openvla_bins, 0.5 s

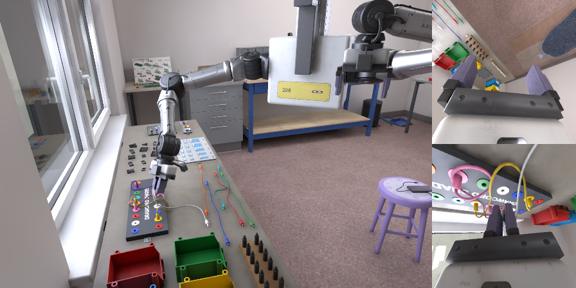R -222 175 1056, -23 97 1, 80 20 -56, 10. L 373 -137 706, 4 93 37, 87 15 -47, 94. Base. Camera 634, -4 -93 -37

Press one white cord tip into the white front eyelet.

129 146 135 128 128 128 0 128 128 128 128 128 128 255 128 128 128
